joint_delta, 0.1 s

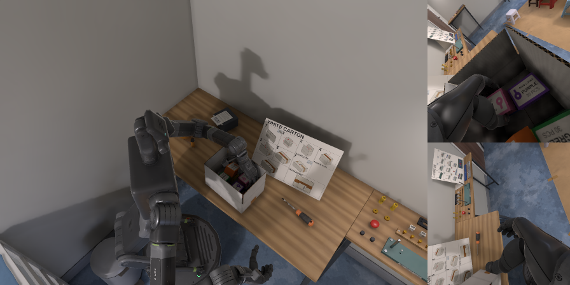R joints -28 57 68 126 89 -87 110, 332 -432 1133, 59 73 -36, 38 -64 -67, 76, tips 15 1 125, 21 92 125, 4 92 125, -12 93 122, -28 93 108. L joints 47 26 -53 108 53 -83 3, 415 35 900, -7 12 -99, -52 85 14, 50, tips 15 -13 124, 21 -78 126, 4 -79 125, -12 -79 121, -28 -77 109. Torso joints 328. Base. Camera 113 -756 2273, 11 61 -78, 97 -22 -3

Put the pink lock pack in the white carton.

R500500500500500500500499t500501500i500500500m500500500r500500500l500501500 L477502490483481532485485t500481497i500510499m500505499r500502500l500501500 B500500500
